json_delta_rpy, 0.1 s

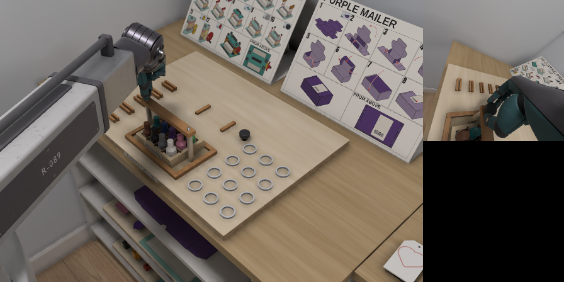R 483 526 149, 0 1 -100, 32 95 1, 19, tips 15 31 121, 24 65 123, 5 64 123, -8 29 64, -17 31 57. Base. Camera 232 -449 868, 30 68 -67, 91 -42 -3

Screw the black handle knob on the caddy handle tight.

{"arm": {"rotation": {"roll": 0.1, "pitch": 0.2, "yaw": -11.1}, "grip": 0.04}}
